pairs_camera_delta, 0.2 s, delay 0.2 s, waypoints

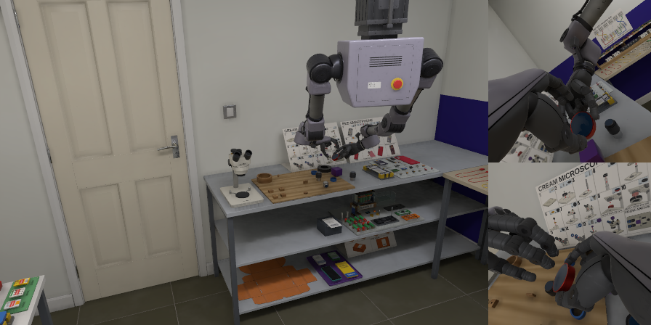R 563 -34 2159, -76 65 -4, -21 -19 96, 28, tips 15 18 124, 23 76 126, 5 45 63, -12 43 56, -28 40 51. L 527 -67 2133, 59 70 40, -75 66 -5, 64, tips 15 -7 124, 24 -86 125, 5 -86 125, -11 -40 66, -27 -38 59. Base. Camera 1639, -5 -94 -33

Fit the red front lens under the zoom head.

R: position x=-2 y=-1 z=+0 rotation rx=-0.3 ry=-0.3 rz=-0.7 grip=-15 thumb thumb_x=+3 thumb_y=+18 thumb_z=-3 index index_x=-2 index_y=-16 index_z=-3 middle middle_x=+0 middle_y=+0 middle_z=+0 ring ring_x=+0 ring_y=+0 ring_z=+0 little little_x=+1 little_y=-2 little_z=+1 | L: position x=-2 y=-1 z=+0 grip=+1 thumb thumb_x=+0 thumb_y=+0 thumb_z=+0 index index_x=+0 index_y=+0 index_z=+0 middle middle_x=+0 middle_y=+0 middle_z=+0 ring ring_x=+0 ring_y=+0 ring_z=-1 little little_x=+0 little_y=+0 little_z=+0 | base forward=+19 left=+61 turn_left=+0.1
